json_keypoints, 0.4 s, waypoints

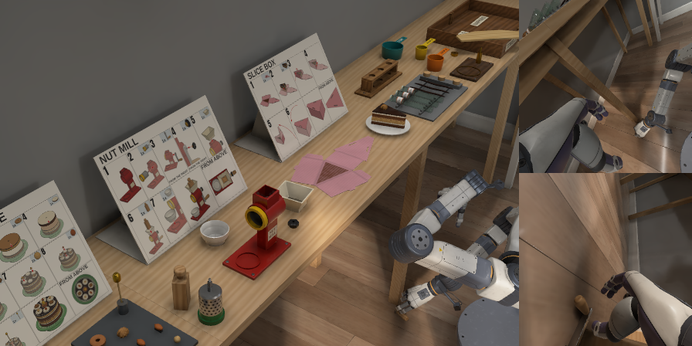R 459 -111 72, 53 -22 -82, 38 93 0, 50, tips 15 14 125, 24 79 126, 6 79 126, -10 41 66, -22 39 59. L 329 -1 650, 0 0 -100, -70 71 0, 75, tips 15 -2 125, 24 -91 125, 6 -92 126, -10 -40 66, -21 -39 59. Base. Camera -126 1814 1956, 47 -69 -55, -83 -56 1
{"right": {"points": [395.0, -85.6, 170.7, 445.7, -144.0, 72.4, 472.1, -78.9, 72.5], "thumb": [15.2, 14.1, 124.7], "index": [23.8, 79.3, 125.7], "middle": [5.9, 79.5, 125.9], "ring": [-9.9, 40.5, 65.9], "little": [-21.7, 39.4, 59.4]}, "left": {"points": [329.1, -0.8, 769.7, 295.8, 32.5, 649.6, 362.5, -35.0, 649.8], "thumb": [14.8, -1.6, 124.6], "index": [23.8, -91.2, 125.5], "middle": [6.4, -91.8, 125.8], "ring": [-10.0, -40.4, 66.4], "little": [-21.1, -38.9, 59.3]}, "base": [0.0, 0.0, 0.000]}

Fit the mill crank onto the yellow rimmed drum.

{"right": {"points": [399.3, -84.2, 116.6, 448.6, -143.8, 18.3, 476.4, -79.1, 18.3], "thumb": [15.3, 13.9, 124.7], "index": [23.8, 79.4, 125.7], "ring": [-9.9, 40.5, 66.0], "little": [-21.4, 39.3, 59.1]}, "left": {"points": [329.2, -0.8, 769.6, 295.7, 32.7, 649.4, 362.8, -35.2, 649.7], "thumb": [14.8, -1.4, 124.6], "index": [23.9, -91.7, 125.5], "middle": [6.4, -91.7, 125.8], "ring": [-10.1, -40.1, 66.1], "little": [-21.1, -39.1, 58.6]}, "base": [0.0, 0.1, 0.000]}
